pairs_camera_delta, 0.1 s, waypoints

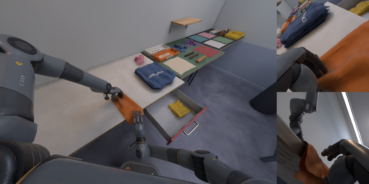R -19 197 707, -12 -51 85, -3 -86 -52, 95, tips 17 -9 123, 29 103 125, 6 103 125, -18 103 121. L -167 52 779, 1 67 74, -73 51 -45, 39, tips 17 -19 123, 26 -74 125, 6 -74 124, -15 -69 121. Base. Head 9 49. Camera 1437, 0 -66 -75

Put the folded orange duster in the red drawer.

R: position x=-1 y=-5 z=+5 rotation rx=-0.4 ry=-0.2 rz=-0.2 grip=+1 thumb thumb_x=+0 thumb_y=+0 thumb_z=+0 index index_x=+0 index_y=+0 index_z=+0 middle middle_x=+0 middle_y=+0 middle_z=+0 ring ring_x=+0 ring_y=+0 ring_z=+0 | L: position x=+0 y=+1 z=+1 rotation rx=+0.4 ry=+0.2 rz=-0.1 grip=+1 thumb thumb_x=+0 thumb_y=+0 thumb_z=+0 index index_x=+0 index_y=-1 index_z=+0 middle middle_x=+0 middle_y=-1 middle_z=+0 ring ring_x=+0 ring_y=+0 ring_z=+0 | base forward=+0 left=+0 turn_left=+0.0 | head pan=+0.4 tilt=-0.4
